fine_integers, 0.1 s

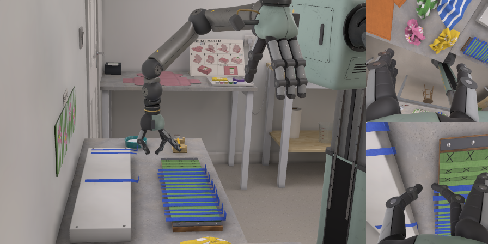R 447 -478 82, -2 1 -100, -95 31 2, 18, tips 0 -19 145, 23 100 131, 0 17 147, -23 101 131. L 546 424 528, 0 0 -100, 0 -100 0, 126, tips 0 76 145, 23 -74 147, 0 -74 147, -23 -74 147. Base. Camera 1093 1246 720, -39 -88 -27, -92 40 3
44742,-47775,8169,18452,-25322,-235,1805,0,-1889,14480,2303,10035,13122,0,1687,14665,-2303,10086,13080,54605,42356,52834,31408,-24,-2,12610,0,7572,14487,2303,-7407,14654,0,-7407,14654,-2303,-7407,14654,0,0,0

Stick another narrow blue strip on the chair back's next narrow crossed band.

45794,-52771,8871,18927,-25970,1599,1817,0,-1822,14483,2303,10367,12797,0,1797,14658,-2303,10312,12858,54732,42269,52799,31411,-29,-14,12610,0,7572,14487,2303,-7407,14654,0,-7407,14654,-2303,-7407,14654,-3,6,3
